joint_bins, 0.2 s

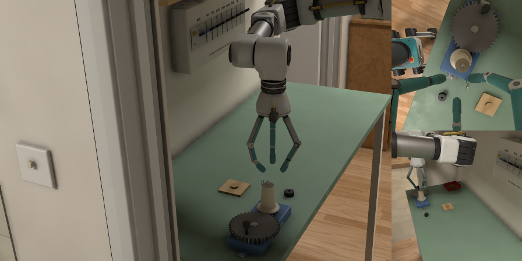R joints 79 31 -89 105 -101 89 -71, 434 -27 148, 1 -1 -100, 82 -57 1, 42, tips 0 -27 199, 24 13 199, -24 14 199. Torso joints 480. Base. Camera 561 1262 844, 4 -91 -42, -100 -2 -6

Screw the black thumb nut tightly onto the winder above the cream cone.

127 141 125 141 126 125 102 63 128 127 129 128 128 128 128 128 128 128 128 128 128
